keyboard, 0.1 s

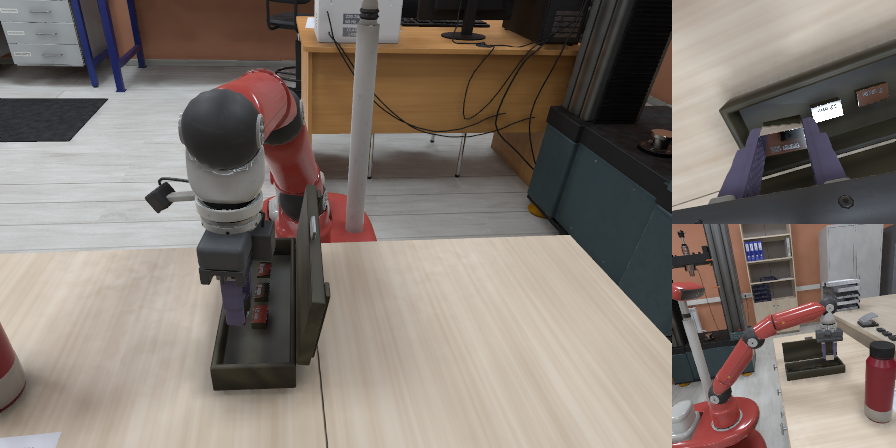R -104 395 432, 0 100 0, 5 0 100, 34. Camera 480, 2 54 84, 100 -4 0

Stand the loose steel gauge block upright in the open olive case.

> d5 f5 s1 q1 x9
